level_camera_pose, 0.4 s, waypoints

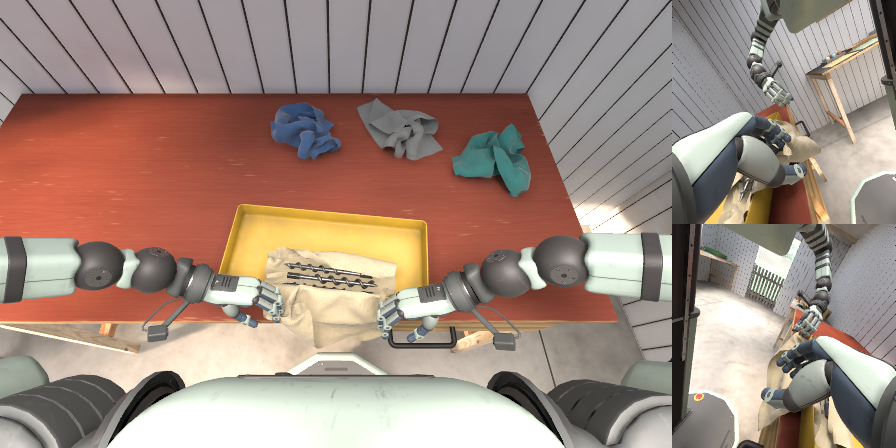R 109 580 92, -29 86 -41, -96 -24 16, 34, tips 13 16 104, 17 63 105, 3 63 105, -11 63 102. L -128 590 119, 41 85 -34, -91 36 -18, 34, tips 13 -16 104, 17 -63 105, 4 -63 105, -10 -63 102. Base. Head 0 62. Camera 1514, 0 88 47, 100 0 0
R527645273471586459404476516034t500500500i500500500m500500500r500500500 L468648280541585466409536482034t500500500i500500500m500500500r500500500 B500500500 E500500

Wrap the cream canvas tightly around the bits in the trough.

R528638277471587460404475516034t500499500i501501499 L467640284540585467409537483034i500499500m500499500 B500501500 E501499
